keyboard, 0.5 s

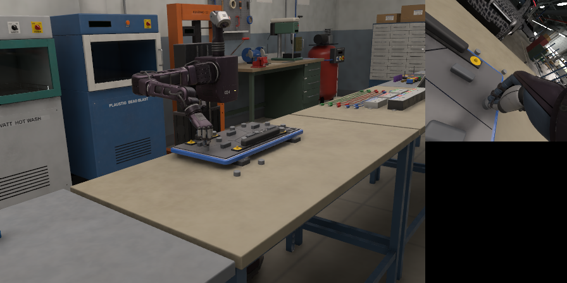R -38 398 1449, 0 100 -1, 63 -1 -77, 0, tips 12 32 105, 20 41 105, 6 41 105, -8 34 56, -18 33 50. Base. Camera 468, -1 26 97, 100 3 0

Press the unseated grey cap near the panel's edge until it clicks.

> f2 s1 thumb 1 1 -1 index 0 0 -1 ring 0 0 -2 little 0 0 -2
